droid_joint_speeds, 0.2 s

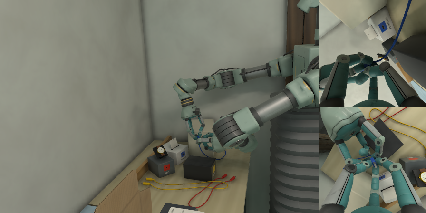R joints 76 15 -79 70 131 -115 88, 527 -46 171, -26 15 -95, 97 8 -25, 7, tips 0 -8 147, 14 7 149, -2 11 146. L joints 66 15 -121 109 2 -98 141, 521 -44 136, 90 -38 -21, -18 11 -98, 15, tips 0 -28 99, 9 -4 131, -9 -2 131. Torso joints 432. Base. Camera 338 1173 625, 28 -93 -24, -96 -26 -8

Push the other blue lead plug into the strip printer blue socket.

[0.16, 0.01, -0.29, 0.05, 0.04, 0.23, 1.02, 1.00, 0.000, 0.000, 0.000, 0.000, 0.000, 0.000, 0.000, 0.000, 0.000, 0.00, 0.00, 0.00, 0.00, 0.00, 0.00, 0.00, 1.00, 0.000, 0.000, 0.000, 0.000, 0.000, 0.000, 0.000, 0.000, 0.000, 0.000, 0.000, 0.000, 0.00]
